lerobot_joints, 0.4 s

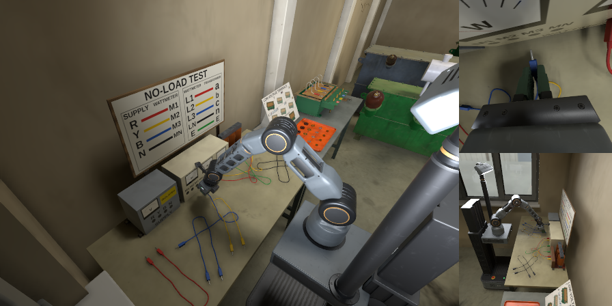R joints -13 42 101 -17 16 28, 589 103 63, 38 0 -93, -1 -100 -1, 11. Torso joints 509. Base. Camera 67 616 872, 47 -63 -62, -79 -61 2
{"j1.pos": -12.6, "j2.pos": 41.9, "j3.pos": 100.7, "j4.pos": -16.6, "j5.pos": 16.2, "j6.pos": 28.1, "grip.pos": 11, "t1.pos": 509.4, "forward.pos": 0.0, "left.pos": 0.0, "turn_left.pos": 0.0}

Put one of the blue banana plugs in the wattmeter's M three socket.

{"j1.pos": -12.6, "j2.pos": 43.0, "j3.pos": 99.8, "j4.pos": -16.9, "j5.pos": 15.9, "j6.pos": 28.1, "grip.pos": 0, "t1.pos": 509.4, "forward.pos": 0.0, "left.pos": 0.0, "turn_left.pos": 0.0}
